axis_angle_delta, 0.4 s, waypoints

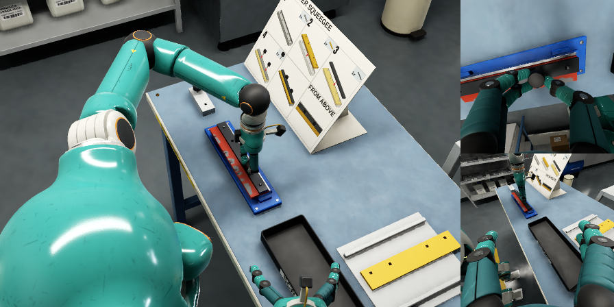R 335 -47 242, 24 86 -45, 96 -26 2, 126, tips 0 -75 146, 12 74 147, -12 74 147. L 357 348 73, -1 0 -100, -7 -100 0, 17, tips 0 18 145, 12 -18 146, -12 -14 146. Base. Camera 114 -440 1120, 15 62 -77, 97 -23 1

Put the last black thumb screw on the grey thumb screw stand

right position: 0.0 0.0 0.0
left position: 0.2 0.2 0.0; rotation: 0.01 0.00 1.00 53.7; gripper: 0.2; thumb: 0.0 -1.8 -0.8; index: 0.0 1.3 -0.5; middle: 0.0 1.0 -0.4
